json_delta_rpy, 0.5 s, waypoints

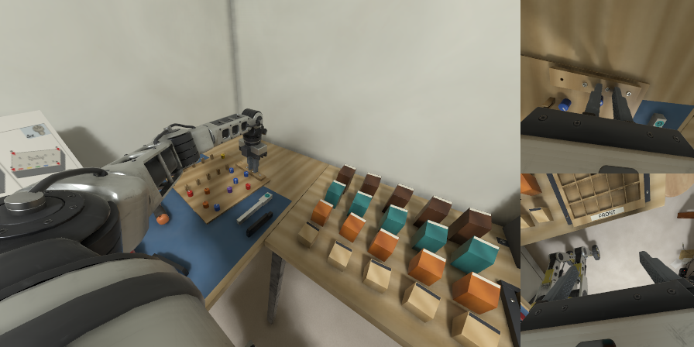R 294 -406 248, 0 0 -100, 0 -100 0, 110. L 539 458 37, 0 0 -100, -7 -100 0, 20. Base. Head 40 37. Camera 107 56 458, 61 51 -61, 64 -77 0

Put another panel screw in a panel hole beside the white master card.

{"right": {"position": {"x": -0.1, "y": -0.1, "z": 0.0}}, "left": {"position": {"x": 0.3, "y": -0.3, "z": -5.9}, "rotation": {"roll": 0.0, "pitch": -0.1, "yaw": 0.0}, "grip": 0.00}}
